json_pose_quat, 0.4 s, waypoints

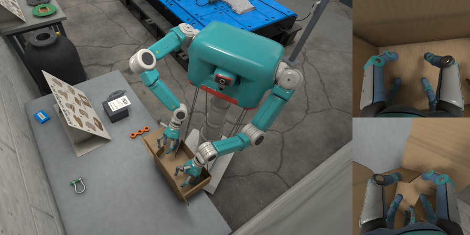R 474 -104 914, 52 -4 -85, -55 75 -36, 58, tips 0 -36 123, 36 0 123, 0 35 123, -37 0 123. L 556 53 879, 43 -26 -87, 17 -92 35, 70, tips 0 43 123, 43 0 123, 0 -41 123, -41 0 123. Base. Camera 965 198 1953, -53 -28 -80, -52 85 5
{"right": {"position": [0.474, -0.104, 0.914], "rotation": [0.246, -0.334, 0.903, -0.111], "gripper": 0.058, "thumb": [0.000, -0.036, 0.123], "index": [0.036, 0.000, 0.123], "middle": [0.000, 0.035, 0.123], "ring": [-0.037, 0.000, 0.123]}, "left": {"position": [0.556, 0.053, 0.879], "rotation": [0.159, 0.959, 0.122, 0.202], "gripper": 0.070, "thumb": [0.000, 0.043, 0.123], "index": [0.043, 0.000, 0.123], "middle": [0.000, -0.041, 0.123], "ring": [-0.041, 0.000, 0.123]}, "base": [0.000, 0.000, 0.000]}

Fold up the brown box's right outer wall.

{"right": {"position": [0.435, -0.136, 0.907], "rotation": [0.245, -0.337, 0.902, -0.115], "gripper": 0.028, "thumb": [0.000, -0.018, 0.118], "index": [0.011, 0.000, 0.116], "middle": [0.000, 0.010, 0.115], "ring": [-0.012, 0.000, 0.116]}, "left": {"position": [0.556, 0.055, 0.863], "rotation": [0.161, 0.959, 0.121, 0.201], "gripper": 0.095, "middle": [0.000, -0.065, 0.123], "ring": [-0.063, 0.000, 0.123]}, "base": [-0.001, 0.000, -0.001]}
